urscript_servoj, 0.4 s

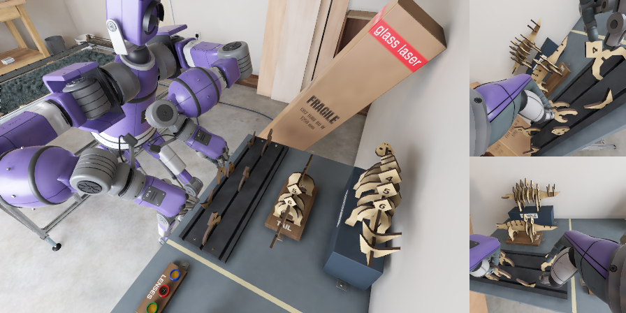R joints 133 88 -99 122 -81 49 -132, 457 -243 145, -7 60 -80, 99 -3 -12, 14, tips 15 26 124, 15 67 125, 6 43 75, -10 40 66. L joints 129 -7 -96 99 65 -114 100, 444 -88 116, 4 37 -93, -99 -11 -9, 0, tips 15 -38 125, 16 -55 126, 6 -43 69, -10 -41 61. Torso joints 393. Base. Camera 759 -493 640, -39 60 -70, 85 52 -2
servoj([2.3149, 1.5435, -1.7295, 2.1298, -1.4113, 0.8497, -2.3082]) # right
rq_move(218) # right
set_thumb([0.015, 0.026, 0.124]) # right
set_index([0.015, 0.067, 0.125]) # right
set_middle([0.006, 0.043, 0.075]) # right
set_ring([-0.010, 0.040, 0.066]) # right
servoj([2.2580, -0.1196, -1.6717, 1.7296, 1.1273, -1.9853, 1.7429]) # left
rq_move(255) # left
set_thumb([0.015, -0.038, 0.125]) # left
set_index([0.016, -0.055, 0.126]) # left
set_middle([0.006, -0.043, 0.069]) # left
set_ring([-0.010, -0.041, 0.061]) # left
set_torso([0.393])
set_base([0.000, 0.000, 0.0000])

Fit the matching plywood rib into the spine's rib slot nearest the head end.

servoj([2.3124, 1.4260, -1.7661, 2.1664, -1.5537, 0.7964, -2.0948]) # right
set_middle([0.006, 0.043, 0.074]) # right
set_ring([-0.010, 0.040, 0.065]) # right
servoj([2.5106, 0.0611, -1.6444, 1.7935, 1.2260, -1.7495, 1.4075]) # left
set_thumb([0.016, -0.046, 0.123]) # left
set_index([0.018, -0.047, 0.124]) # left
set_middle([0.006, -0.043, 0.068]) # left
